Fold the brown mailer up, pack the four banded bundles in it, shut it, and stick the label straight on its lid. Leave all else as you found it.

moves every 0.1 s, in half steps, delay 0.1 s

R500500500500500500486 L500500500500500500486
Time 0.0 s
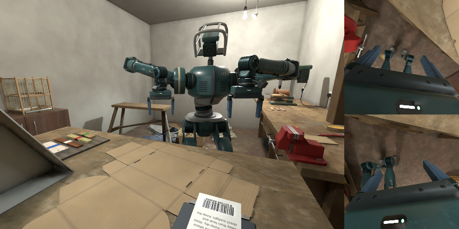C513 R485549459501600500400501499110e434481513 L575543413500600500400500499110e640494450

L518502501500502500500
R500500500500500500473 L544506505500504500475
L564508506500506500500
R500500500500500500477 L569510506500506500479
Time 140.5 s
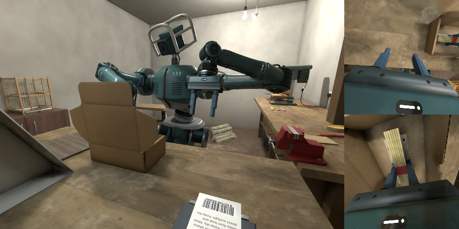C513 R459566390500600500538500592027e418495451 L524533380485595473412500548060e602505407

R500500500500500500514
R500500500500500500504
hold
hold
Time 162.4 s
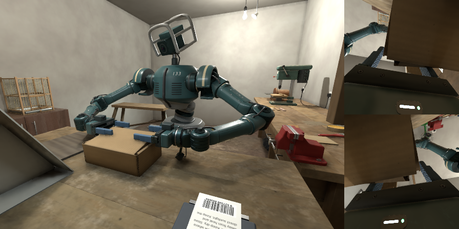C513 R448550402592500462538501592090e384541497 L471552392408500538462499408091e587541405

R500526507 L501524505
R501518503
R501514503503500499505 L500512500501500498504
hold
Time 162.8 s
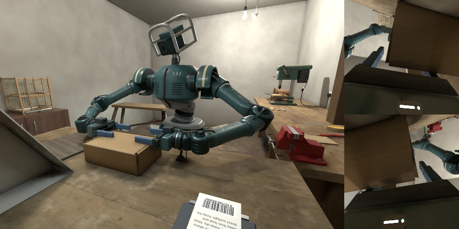C513 R448552403592500462538502592091e384542497 L472554392408500538462498408091e587542406

R499512497505502499497
L499510497505500499497
hold
hold
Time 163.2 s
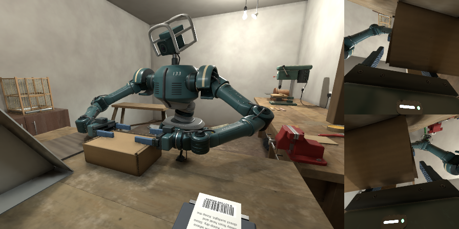C513 R449552403592500461539502592092e384542498 L472554392408501538462498408092e587542406

R480474507503496502489 L513474487508498498489
R460444513502494508481 L525444473514494497484
R451436512499492518500 L522440460522490499500
R456458511496486526494 L508464456529486499496e508480495
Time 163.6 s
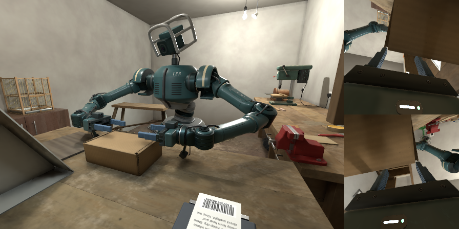C513 R442544405593507465535505594073e381535499 L475546388406499535465506406076e591538406

R457478505493484531500 L498488450533484496500e499490495
R457486505492484533495 L496494449534484494497
R462490505492484533500 L496498453533484496500
R462492505492482533494 L493502454533484496496
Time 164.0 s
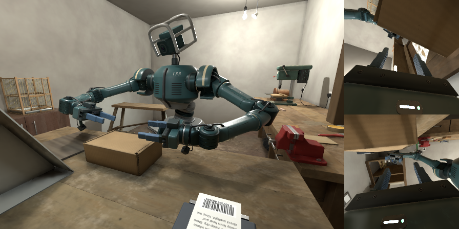C513 R434540406593527474522517596063e379526496 L475544378403495523476529407069e590537405

R465494504491482534500 L494502452533482496500
R463494503491484534495 L494502452533482496497
R462494505492484533500 L494500452533484496500
R464494506492484533495 L493502454533484496496
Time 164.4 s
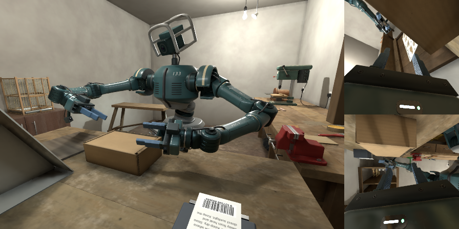C513 R426539407586547483505526596052e379519492 L473544368401494510488551415062e589537404

R465494504494484534500 L494500452533484496500
R465492504491484534495 L496502453531484495496
R462492505492484533500e502462489 L494500452531484495500
R462494505492484533494e502460489 L493502454533484496497
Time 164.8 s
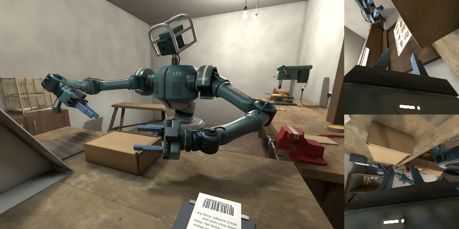C513 R419538408574566489487531594042e379511490 L472545358400496497499569428054e587536403

R462494505492484533500 L494500452533482496500
R465494504493484535495 L494502452534482494496
R465494504493484535500 L494500452532484493500
R465492504492482533495 L494502452531484495497
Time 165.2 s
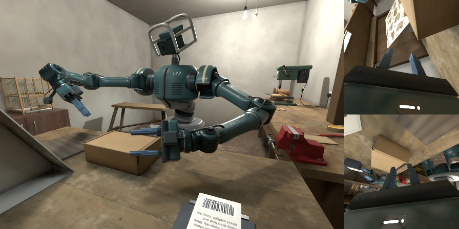C513 R411536409557582492469531590031e380505488 L471545348401501485509584447047e585533400

R462492505492482533500 L496502453533484496500
R462492505492484533495 L494502455533484496496
R464494506492484533500 L493500454533484496500
R462494505491484534495 L493502454532484493497
